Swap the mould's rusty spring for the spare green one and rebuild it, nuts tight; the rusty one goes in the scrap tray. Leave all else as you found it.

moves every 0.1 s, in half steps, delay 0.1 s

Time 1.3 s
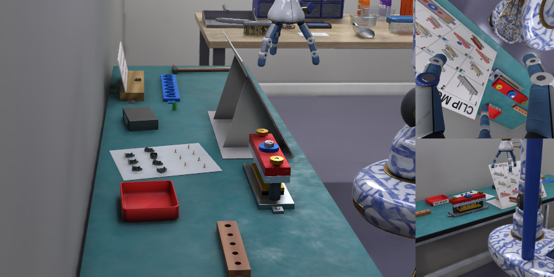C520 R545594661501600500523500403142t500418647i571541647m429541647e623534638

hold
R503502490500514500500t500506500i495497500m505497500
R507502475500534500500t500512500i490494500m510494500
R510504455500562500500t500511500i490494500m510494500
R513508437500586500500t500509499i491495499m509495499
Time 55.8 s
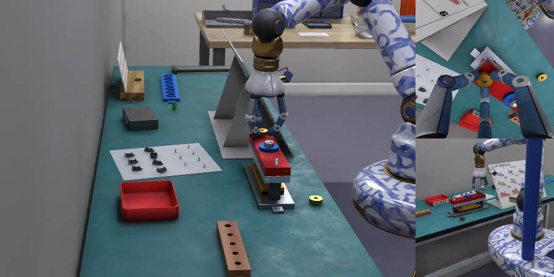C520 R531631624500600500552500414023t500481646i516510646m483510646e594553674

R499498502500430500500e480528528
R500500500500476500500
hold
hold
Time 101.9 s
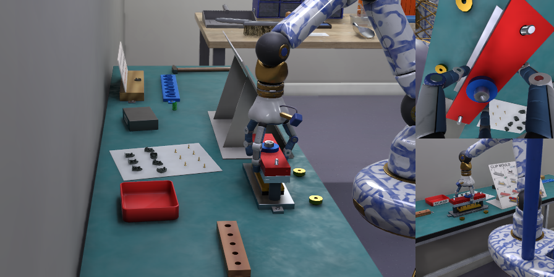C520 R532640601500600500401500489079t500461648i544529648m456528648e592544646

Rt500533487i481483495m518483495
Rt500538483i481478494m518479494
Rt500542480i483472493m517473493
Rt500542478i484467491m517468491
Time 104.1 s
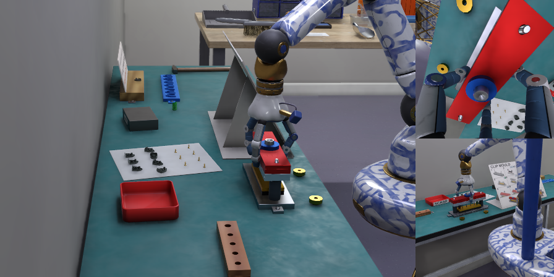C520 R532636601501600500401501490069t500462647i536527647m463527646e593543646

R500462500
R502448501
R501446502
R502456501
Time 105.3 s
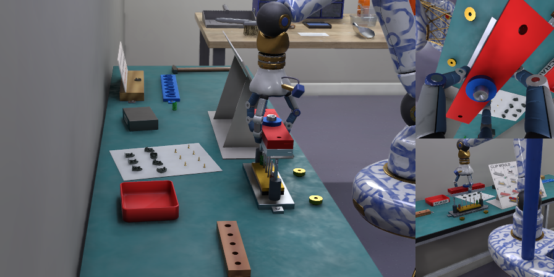C520 R533622596501600500401501490069t500462647i536527647m464527646e596541643

R509496420498500499500
R513494408
R511492406
R512494404
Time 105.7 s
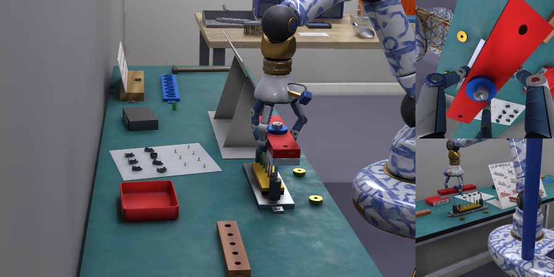C520 R534623580501600500401501490069t500462647i536527647m464526646e588545636

R512494404
R512492404
R511492406e464534442
R511492406e467536439
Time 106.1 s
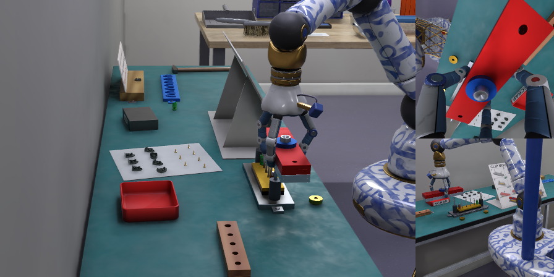C520 R536623559501600501401502490069t500462647i536527647m464526646e580551624

R511496406498498499500
R512504410
R507536436
R503566466
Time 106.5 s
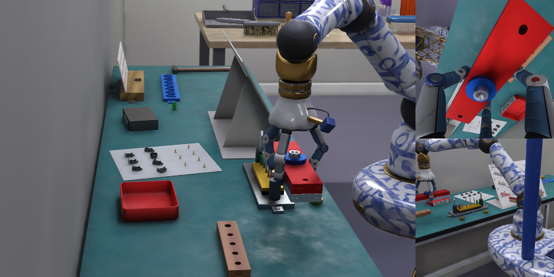C520 R539627537502600501401502489069t500462647i536527647m464526646e575560609

R501582490
R500584500
R499576504e479522502
R499558504
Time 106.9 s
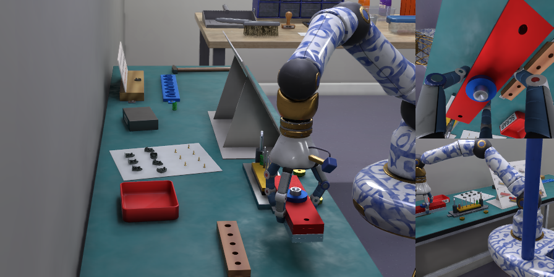C520 R539646536501600500401501489069t500462647i536527647m464526646e571565608

R501538502
R502518501
R501510502
R499504502
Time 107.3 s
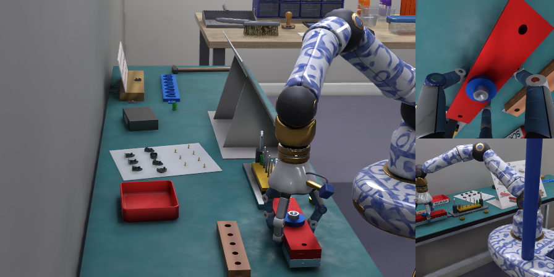C520 R539653536501600500401501489069t500462647i536527647m464526646e569567607

R501498502
R502494501
hold
hold
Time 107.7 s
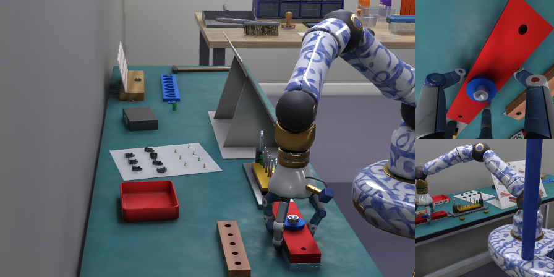C520 R539654536501600500401501489069t500462647i536527647m464526646e569567607

Rt500490500i510506500m491506500
Rt500478498i526515498m474515498
Rt500470496i529517496m471517496
R501504502t500482498i528515494m472515494
Rt500504500i508501499m492501499
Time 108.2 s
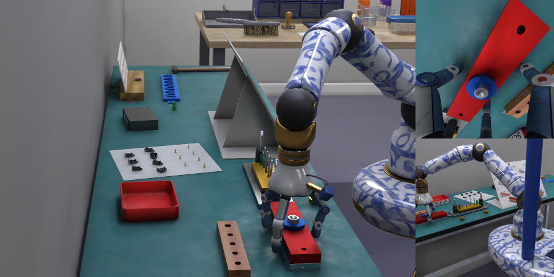C520 R539653536501600500401501489121t500438645i560540645m440540645e569567607

Rt500515502i497494502m503494502
Rt500514501i491491503m509492503
Rm507494502
Rt500503500
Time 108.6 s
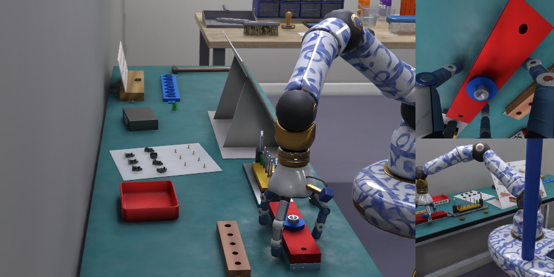C520 R539654536502600500401501489111t500451646i560536646m439536645e569567607

Rt500502500i499498501
hold
hold
R500480500
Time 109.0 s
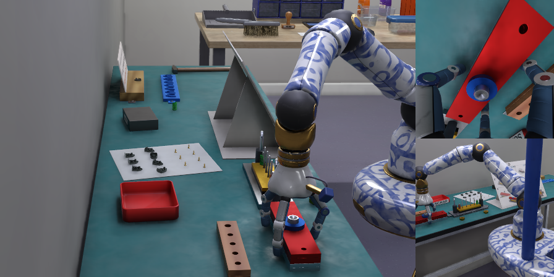C520 R539654536502600500401502489105t500453646i559534647m442534646e569567607

R500460500
R500432500
R499412502
R500400506500502500500e520474510
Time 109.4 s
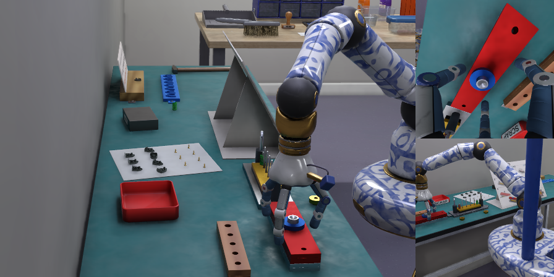C520 R539643536501600500401501489105t500453646i559534647m442534646e573563609

R500400516500504500500e519472515
R495430550500504500500e518466540
R487464586502504501500
R484486604502506501500
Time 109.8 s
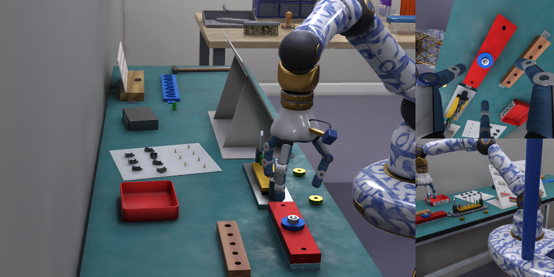C520 R538626544501600499400501492105t500453646i559534647m442534646e577555617

R486496606
R485500608502504501500
R486500606502504501500e533472563
R487500602500504500500
